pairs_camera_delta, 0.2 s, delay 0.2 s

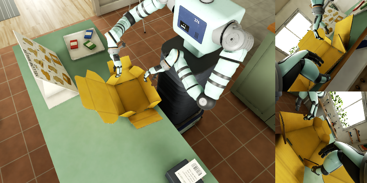R -125 -110 1115, -21 70 69, 41 70 -59, 38, tips 13 14 105, 18 65 105, 3 64 105. L 71 -74 1127, -27 64 72, 88 -14 45, 38, tips 13 -14 105, 18 -65 105, 3 -64 105. Base. Camera 1775, -1 -56 -83

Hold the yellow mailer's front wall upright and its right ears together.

R: position x=-6 y=+21 z=+24 rotation rx=+1.3 ry=+2.4 rz=-1.7 grip=-8 thumb thumb_x=+0 thumb_y=+5 thumb_z=+0 index index_x=+0 index_y=-5 index_z=+0 middle middle_x=+0 middle_y=-5 middle_z=+0 | L: position x=+1 y=+13 z=+17 rotation rx=-1.5 ry=-3.3 rz=+2.2 grip=-8 thumb thumb_x=+0 thumb_y=-5 thumb_z=+0 index index_x=+0 index_y=+5 index_z=+0 middle middle_x=+0 middle_y=+5 middle_z=+0 | base forward=+0 left=+0 turn_left=+0.0
